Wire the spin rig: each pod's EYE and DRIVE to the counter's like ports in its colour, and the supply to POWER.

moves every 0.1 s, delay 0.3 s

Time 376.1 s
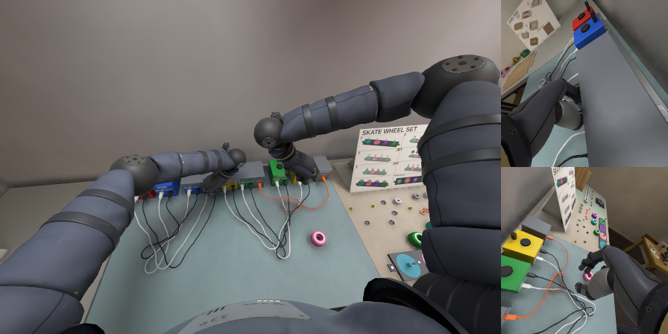C550 R535615337501600505599500489025t515527625i524567625m506567625r490541566l478540559e578535322 L459662354500600504595499531009t512464623i523440625m505439625r490459560l478460555e432579312 E493550

L503478468r500500502
L503485471m499501500r500500502
L503491479r500501501
L502494486r500501501e498493501
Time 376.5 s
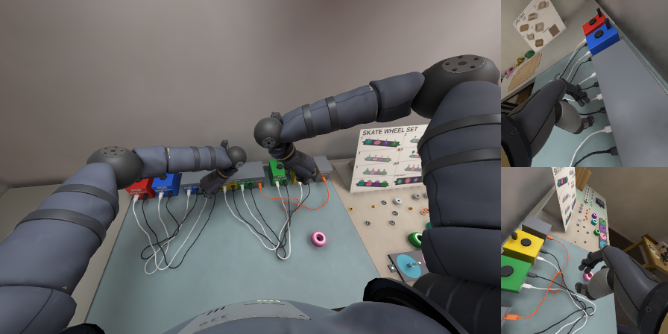C550 R535615337501600505599500489025t515527625i524567625m506567625r490541566l478540559e579535322 L459651344499600504595499531027t515474624i524433625m507432625r490459564l479461559e424573311 E493550

L501497492e501490502
Le502492502
L500500499
hold
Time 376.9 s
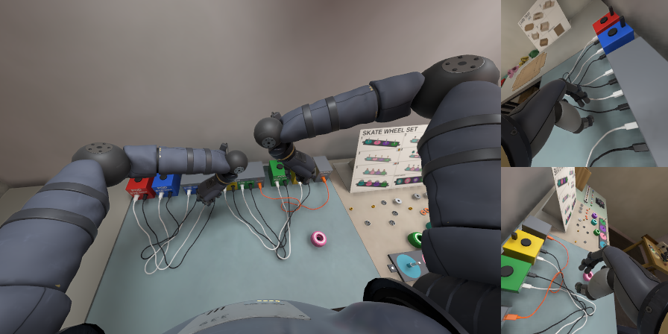C550 R535615337501600505599500489025t515527625i524567625m506567625r490541566l478540559e579535321 L460647336499600504595499531026t515474624i523433625m506433625r490460566l479461559e420570311 E493550

hold
R500499495t500496500i500505500m500504500 L501495492t500505500i500495500m500495500
R501498488t500488500i500513500m500512500 L502489483t500513500i500487500m500487500
R502498482t500480500i500520500m500520500 L503484476t500521500i500480500m500479500e494488500
R502498478t500482500i500517500m500518500 L503480471i500483500m500483500e495479501
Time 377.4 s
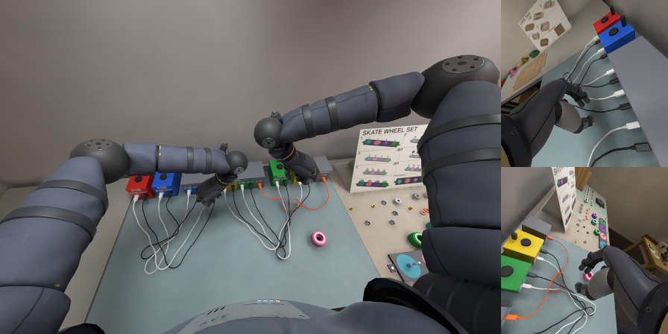C550 R535615337501600505599500489025t515527625i524567625m506567625r490541566l478540559e579535322 L460647336499600504595499531026t515474624i523433625m506433625r490460566l479461559e420568311 E493550

R503497477 L503479469e499475502
R503497478i500504500e502495498 L503480469e501474502
R502498480 L504481472e501480501
R502498483 L503484476
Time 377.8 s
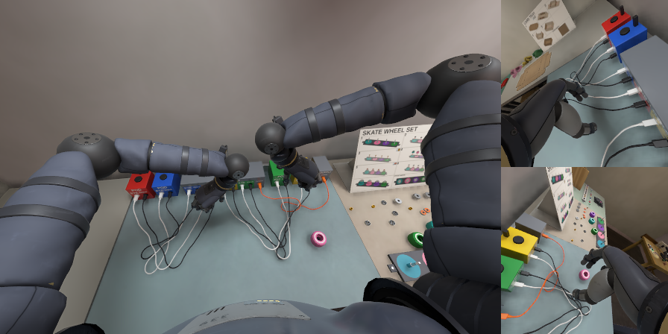C550 R536614331501600505599500489055t515512625i524582626m507582625r490541566l478540559e580534321 L461642327500600504595499531057t515489625i524417626m506417625r490460566l479461559e418562311 E493550

R502499487 L502489482
R501499492 L501492489
R500500496 L501496494
hold
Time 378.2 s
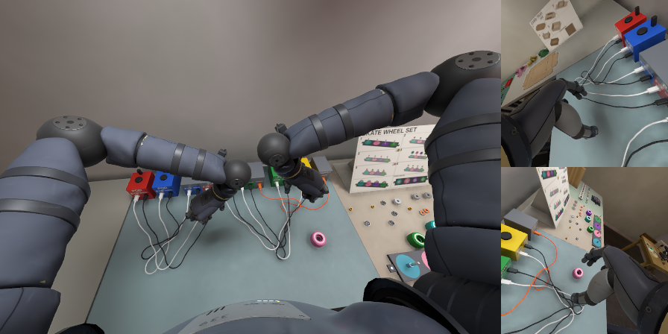C550 R537614321501600505599500489070t515504625i524589626m507589625r490541566l478540559e581533320 L463633313499600504595499531070t515496624i524411625m506411625r490460566l479461559e417554312 E493550

hold
L500500500
hold
hold
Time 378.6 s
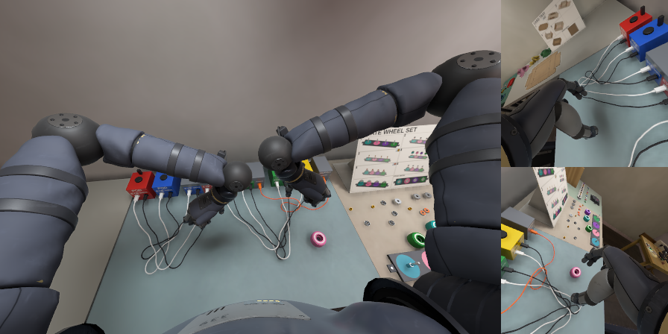C550 R537614319501600505599500489070t515504625i524589626m507589625r490541566l478540559e581533320 L463631310499600504595499531070t515496624i524411625m506411625r490460566l479461559e417553312 E493550

hold
hold
hold
hold
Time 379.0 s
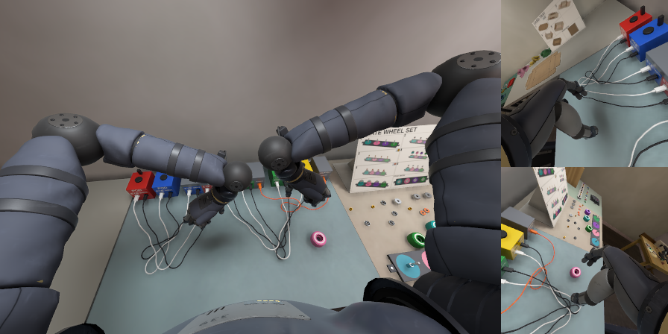C550 R537614319501600505599500489070t515504625i524589626m507589625r490541566l478540559e581533320 L463631310499600504595499531070t515496624i524411625m506411625r490460566l479461559e417553312 E493550

hold
hold
hold
hold
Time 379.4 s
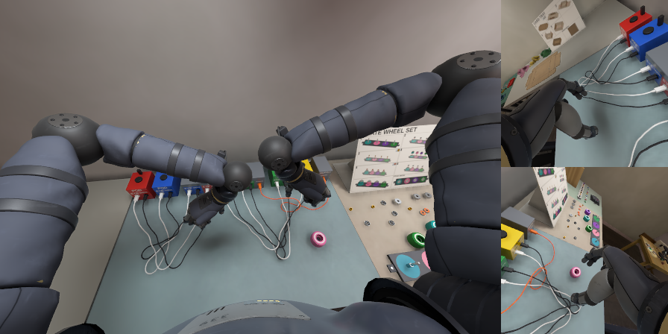C550 R537614319501600505599500489070t515504625i524589626m507589625r490541566l478540559e581533320 L463631310499600504595499531070t515496624i524411625m506411625r490460566l479461559e417553312 E493550

done
